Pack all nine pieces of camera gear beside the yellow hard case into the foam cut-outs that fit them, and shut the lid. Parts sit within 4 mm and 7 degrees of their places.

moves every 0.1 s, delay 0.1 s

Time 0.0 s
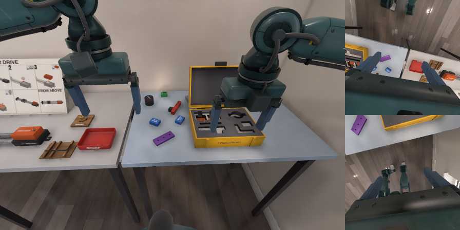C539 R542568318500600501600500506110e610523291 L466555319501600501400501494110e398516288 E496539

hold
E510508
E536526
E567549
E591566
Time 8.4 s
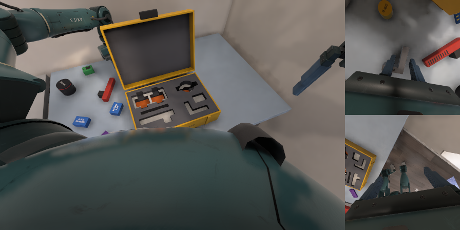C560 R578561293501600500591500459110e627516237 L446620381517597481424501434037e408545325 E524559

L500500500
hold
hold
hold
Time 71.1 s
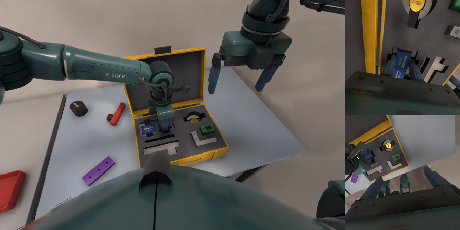C551 R540564321500600501600500508110e609518295 L493614331501600500527500404035e426534306 E495550

L500510499
L500507500
L500503501
hold
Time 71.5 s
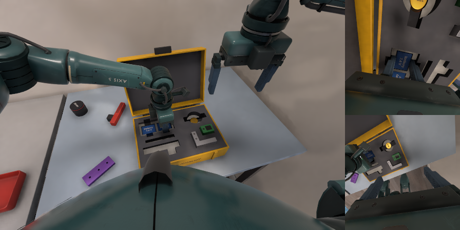C551 R540564321500600501600500508110e609518295 L493617331501600500527500404035e426536307 E495550

hold
L500501500500500500510
L500501500500500500509
hold
hold
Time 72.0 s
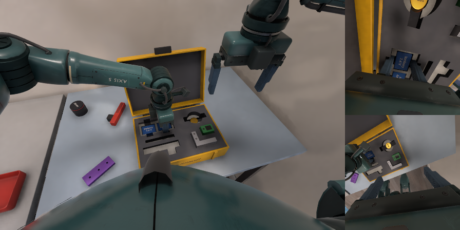C551 R540564321500600501600500508110e609518295 L493618331501600500527500404044e426537307 E495550

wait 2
R505500497 L500494500
R510500492 L500488500
R518499487 L500482500
R524499483 L500477499500500500533
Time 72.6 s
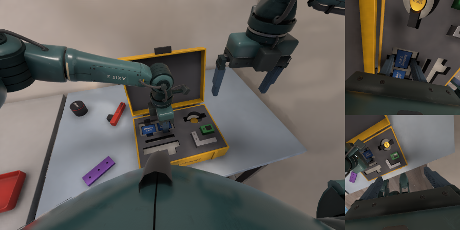C551 R543564318500600501600500508110e611519293 L493614331501600500527500404044e426535307 E495550

R531499478 L497469495500501500500
R534500475500500499500 L491464490500502500500
R531500477 L477467487500502500500
R524500482 L463475487500502500500
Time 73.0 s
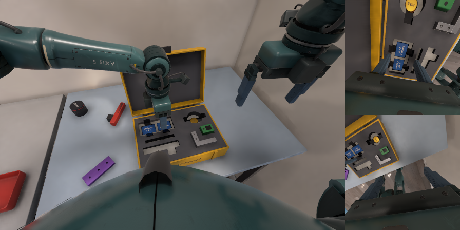C551 R556563309501600501600499508110e621523281 L490601328501600501525501403067e422528305 E495550

R516500488 L454485492499502500500
R511501492 L450493497499502500500
R506501496 L449498503499502500500e460498476
L449499507e465499476
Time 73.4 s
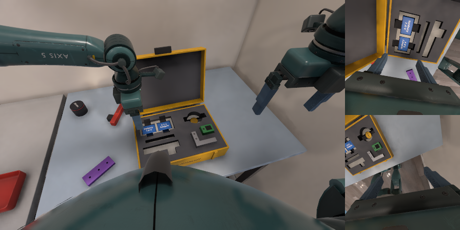C551 R562564304501600501600499508110e627527273 L471595325501600501523500403077e405524297 E495550

L450500511e468501476
L450501514
L451502517
L452503519
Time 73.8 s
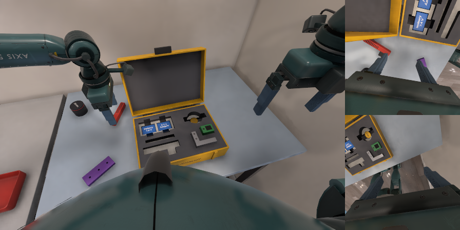C551 R562564304501600500600499508110e627527272 L449595331502600500522500402077e391525287 E495550

L452503520500499500500
L453504521
L454505523501499501500
L455505524501499501500
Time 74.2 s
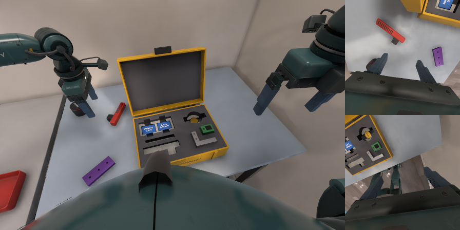C551 R562564304501600500600499508110e627527272 L429597339502600501523500403077e384528280 E495550

L455506525500498501500e500504501
L456508526e503504504
L458512527500498500500e506508508
L461515526e508511510
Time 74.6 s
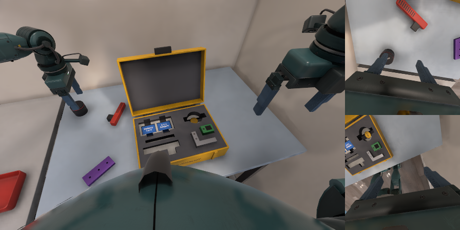C551 R562564304501600500600499508110e627527272 L410600350501600500525500403077e384530280 E495550

L469520521501499501500e509513512
L480523516501499501500e510513513
L490521510
L496516506
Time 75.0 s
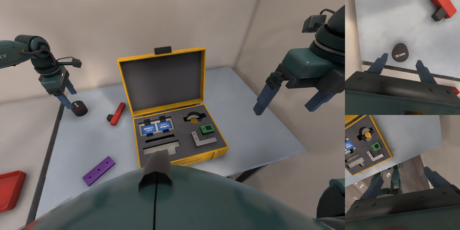C551 R562564304501600500600499508110e627527272 L398609358501600501527500404077e387536285 E495550

L499510502
L500506501
hold
hold
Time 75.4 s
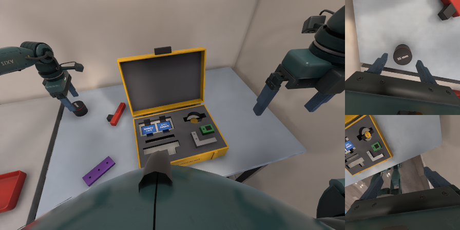C551 R562564304501600500600499508110e627527272 L397613359501600501527501404077e389539286 E495550

hold
hold
L500506500
L501513500
L501517500
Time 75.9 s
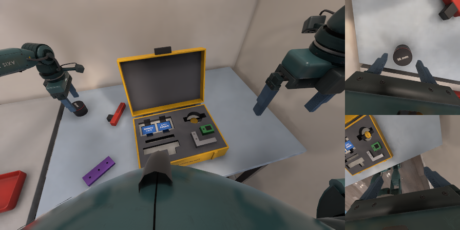C551 R562564304501600500600499508110e627527272 L397614359501600501527501404077e389539286 E495550

L500516500500499500500
L500512500
L500507500
L500503500
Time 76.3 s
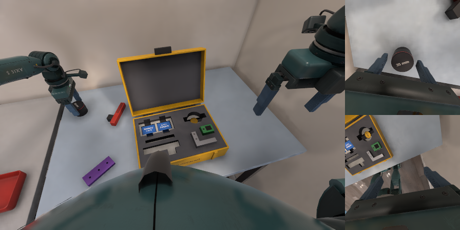C551 R562564304501600500600499508110e627527272 L398620359501600501528501404077e390542287 E495550

L500501500
L500500500500500500466
L500500500
hold
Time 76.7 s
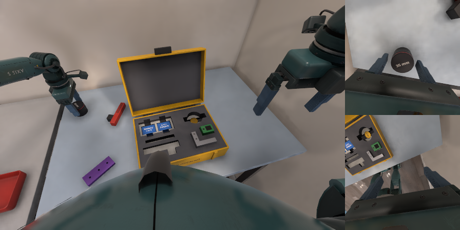C551 R562564304501600500600499508110e627527272 L397621359501600501528501404070e390543287 E495550

hold
hold
hold
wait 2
L500494499
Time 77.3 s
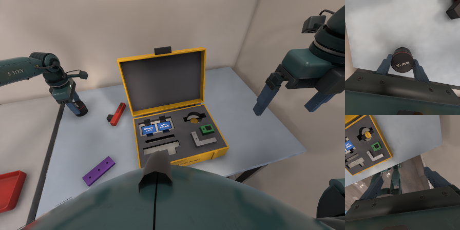C551 R562564304501600500600499508110e627527272 L397621359501600501528501404054e390543287 E495550

L502486497
L506476492
L513470486500501500500
L523468480500501499500
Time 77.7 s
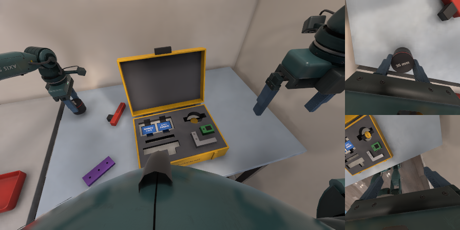C551 R562564304501600500600499508110e627527272 L399614357501600501527501404054e388540285 E495550

L533470476500501499500
L540475474500501499500
L543480474e496486493
L546484475e500488498
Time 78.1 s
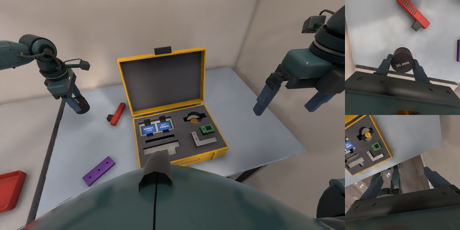C551 R562564304501600500600499508110e627527272 L414602347502600502526501403054e383533279 E495550

L548486477499501499500e504490503
L549489479e507491507
L550491481500500499500e511491511
L551492483500500499500
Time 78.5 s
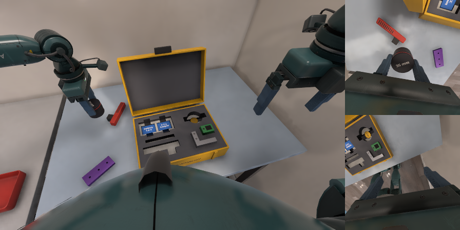C551 R562563304501600500600499508110e627527272 L431597338502600501525501403054e384528280 E495550

L552493484
L552495487
L553496489
L553496492
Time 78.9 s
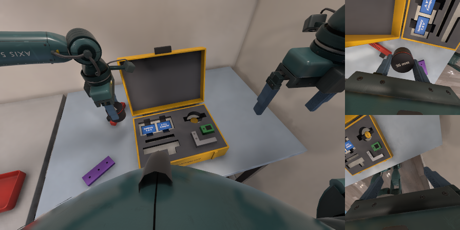C551 R562563304501600500600499508110e627527272 L456594331503600501525500403054e392525287 E495550

L553496494e538494525
L553497497e542494524
L554497499
L554498502500499500500
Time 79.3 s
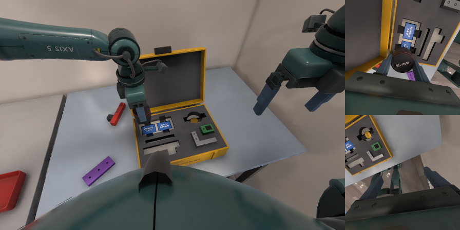C551 R562564304501600500600499508110e627527272 L479593329503600501525500403054e407523298 E495550

L553499504
L553499507
L552500509500500500500
L551502513500500501500
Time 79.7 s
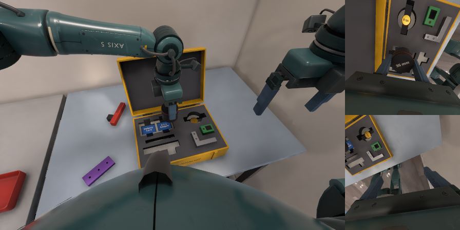C551 R562564304501600500600499508110e627527272 L502593331502600500526500403054e428524306 E495550

L549506515500499501500
L539513515
L526518514
L513518511
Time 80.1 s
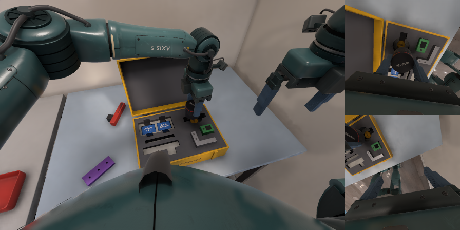C551 R562564304501600500600499508110e627527272 L519596336501600499527499404054e450529308 E495550

L505515507
L500511503
L499507502
L499503501
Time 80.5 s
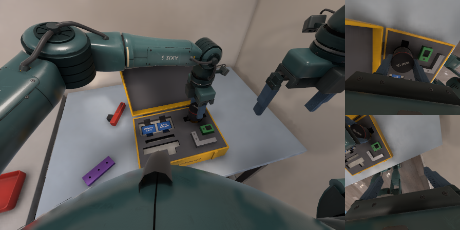C551 R562564304501600500600499508110e627527272 L523603339501600500527499404054e455534307 E495550

L499501500
hold
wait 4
L501501500500500501500
L501503500
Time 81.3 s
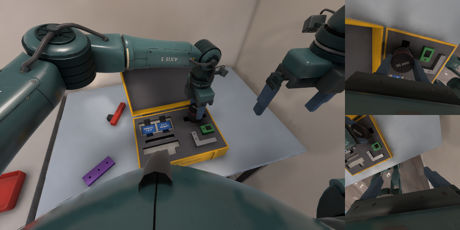C551 R562564304501600500600499508110e627527272 L523604339501600500527500404054e455534308 E495550

L501505499
L500506500
L500507500
L500508500
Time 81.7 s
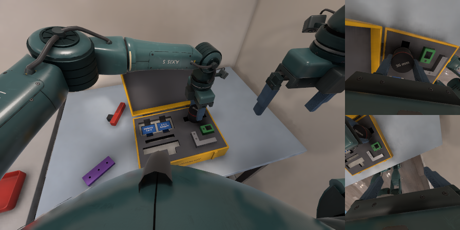C551 R562564304501600500600499508110e627527272 L523606339500600500527500404054e456536307 E495550

L500509500
L500509500
L500506500
hold
